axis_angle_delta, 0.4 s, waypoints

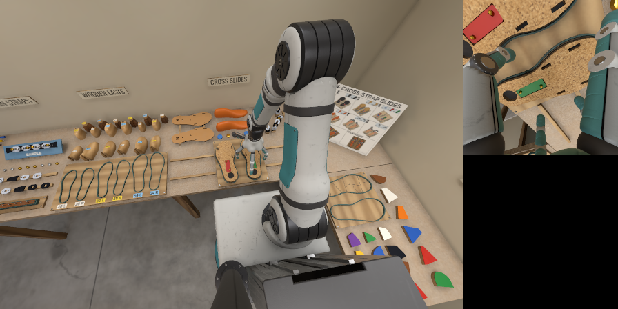R 439 9 72, 0 0 -100, 11 -99 0, 129, tips 0 -72 147, 112 -36 130, 43 58 147, -43 59 147, -113 -36 129. Base. Camera 7 177 862, 49 -7 -87, -15 -99 0

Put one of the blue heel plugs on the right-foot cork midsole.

position: 9.9 -0.9 0.0; rotation: -0.01 -0.02 -1.00 13.5; gripper: 10.1; thumb: 0.0 1.0 0.0; index: 0.0 0.0 0.0; middle: -1.1 -1.4 0.0; ring: 1.1 -1.4 0.0; little: 0.0 0.0 0.0
